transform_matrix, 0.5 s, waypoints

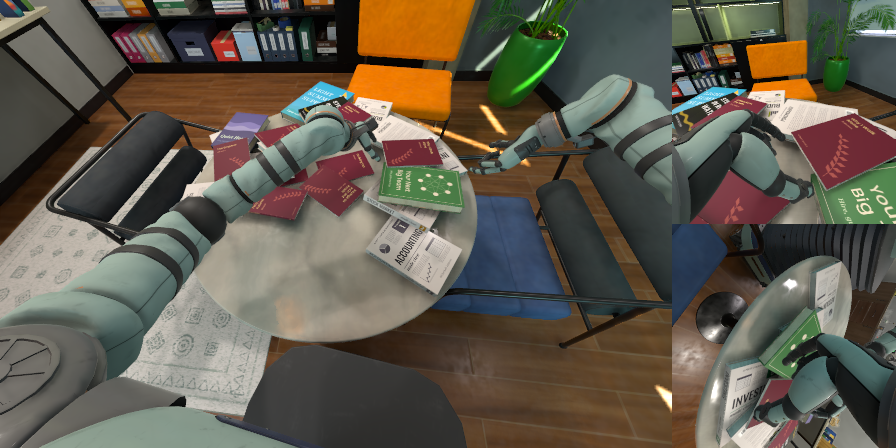R 676 -210 847, 62 44 -65, -77 51 -38, 41, tips 13 3 104, 13 76 105, 5 37 63. L 680 47 835, 14 -62 -78, -97 -26 3, 41, tips 13 -3 104, 13 -76 105, 5 -36 62. Base. Head 13 46. Camera 188 17 1264, 49 16 -86, 22 -97 -5
right matrix: -0.163 -0.770 0.617 0.676 -0.737 0.510 0.443 -0.210 -0.656 -0.383 -0.651 0.847; gripper: 0.041; thumb: 0.013 0.003 0.104; index: 0.013 0.076 0.105; middle: 0.005 0.037 0.063
left matrix: 0.221 -0.966 0.138 0.680 -0.744 -0.258 -0.616 0.047 0.630 0.033 -0.776 0.835; gripper: 0.041; thumb: 0.013 -0.003 0.104; index: 0.013 -0.076 0.105; middle: 0.005 -0.036 0.062
base: 0.000 0.000 0.000
head: 0.229 0.804

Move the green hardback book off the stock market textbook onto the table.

right middle: 0.005 0.037 0.062
left matrix: 0.092 -0.986 -0.139 0.651 -0.761 0.020 -0.648 0.047 0.642 0.165 -0.749 0.840; gripper: 0.040; middle: 0.005 -0.036 0.063
